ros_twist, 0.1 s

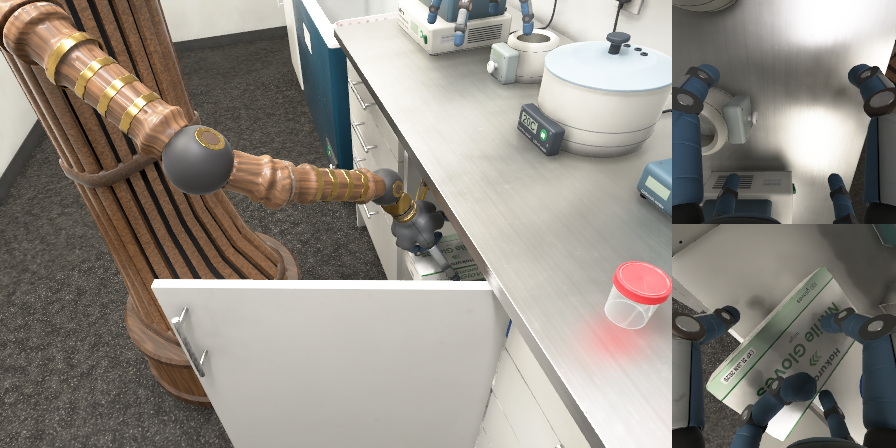R 704 217 590, 34 38 -86, 74 -67 0, 154, tips 0 -84 181, 72 0 179, -2 90 182, 23 -1 119. L 652 470 1071, 0 0 -100, 0 -100 0, 195, tips 0 110 179, 110 0 179, 0 -110 179, -110 0 179. Camera 994 -586 1422, -46 60 -65, 83 55 -8

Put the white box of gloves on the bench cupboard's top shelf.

right_twist: {linear: {x: 0.000, y: 0.000, z: 0.000}, angular: {x: 0.00, y: 0.00, z: 0.00}}
right_gripper: {position: 0.171}
right_thumb: {thumb_x: 0.000, thumb_y: 0.080, thumb_z: 0.004}
right_index: {index_x: 0.000, index_y: 0.000, index_z: 0.000}
right_middle: {middle_x: 0.000, middle_y: 0.021, middle_z: -0.008}
right_ring: {ring_x: 0.000, ring_y: 0.000, ring_z: 0.000}
left_twist: {linear: {x: 0.000, y: 0.000, z: 0.000}, angular: {x: 0.00, y: 0.00, z: 0.00}}
left_gripper: {position: 0.195}
left_thumb: {thumb_x: 0.000, thumb_y: 0.000, thumb_z: 0.000}
left_index: {index_x: 0.000, index_y: 0.000, index_z: 0.000}
left_middle: {middle_x: 0.000, middle_y: 0.000, middle_z: 0.000}
left_ring: {ring_x: 0.000, ring_y: 0.000, ring_z: 0.000}
